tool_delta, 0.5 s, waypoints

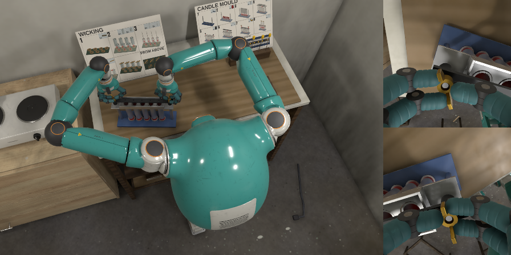R -121 1144 754, -1 100 0, 96 1 -27, 4, tips 0 -12 129, 12 7 130, -12 12 131. L -367 1139 757, 0 100 0, 97 0 24, 5, tips 0 12 128, 12 -13 131, -12 -6 129. Base. Camera 2193, -2 88 47, 100 2 0

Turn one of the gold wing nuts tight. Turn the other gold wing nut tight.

R498498499500500500503t500498500i500502500m500502500 L502501500500501500504t500503500i500498500m500498500 B500500500
